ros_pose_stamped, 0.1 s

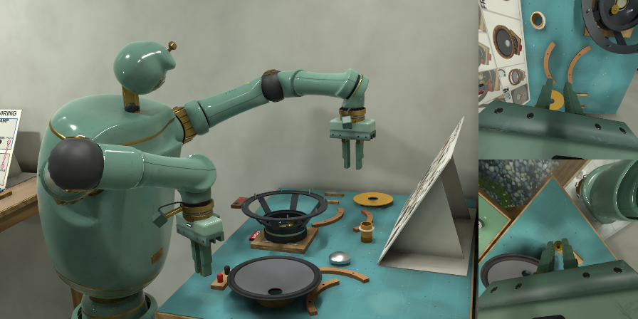R 399 -197 62, 1 0 -100, -87 49 -1, 15. L 622 283 165, 0 0 -100, -98 18 0, 22. Base. Camera 939 -1210 616, -38 88 -27, 92 38 -7
right_pose: {position: {x: 0.3985, y: -0.1970, z: 0.0622}, orientation: {x: -0.506, y: 0.863, z: -0.002, w: 0.002}}
right_gripper: {position: 0.0154}
left_pose: {position: {x: 0.6218, y: 0.2834, z: 0.1652}, orientation: {x: 0.639, y: -0.769, z: 0.000, w: 0.001}}
left_gripper: {position: 0.0224}
base: {forward: 0.0000, left: 0.0000, turn_left: 0.000}

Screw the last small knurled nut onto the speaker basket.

right_pose: {position: {x: 0.4029, y: -0.1683, z: 0.0941}, orientation: {x: -0.571, y: 0.821, z: 0.000, w: -0.002}}
right_gripper: {position: 0.0000}
left_pose: {position: {x: 0.6217, y: 0.2835, z: 0.1648}, orientation: {x: 0.639, y: -0.769, z: 0.000, w: 0.002}}
